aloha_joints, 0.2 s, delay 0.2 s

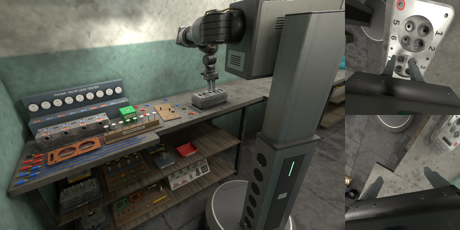R joints 123 35 -127 123 -62 14 -158, 450 -261 1102, 0 0 -100, 48 88 0, 110. L joints 85 4 -109 77 -71 10 88, 502 52 920, -17 -4 -98, 95 25 -18, 35. Torso joints 839. Base. Camera -598 596 1341, 87 -19 -45, -24 -97 -6
[1.485, 0.077, -1.903, 1.344, -1.235, 0.171, 1.538, 0.31, 2.144, 0.608, -2.212, 2.152, -1.080, 0.238, -2.764, 1.00, 0.839, 0.000, 0.000, 0.000]

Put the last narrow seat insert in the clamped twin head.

[1.541, 0.299, -1.949, 1.600, -1.197, 0.093, 1.455, 0.31, 2.147, 0.610, -2.211, 2.153, -1.081, 0.241, -2.765, 1.00, 0.838, 0.000, 0.000, 0.000]
